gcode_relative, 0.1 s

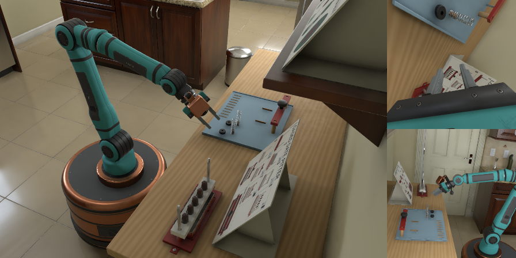R 605 112 133, 76 21 -62, 27 77 59, 40. Base. Camera 1278 -783 948, -52 60 -61, 75 66 1

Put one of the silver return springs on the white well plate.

G91 G1 X-4.4 Y13.5 Z0.0 A-5.0 B-1.6 C4.5 S39.9
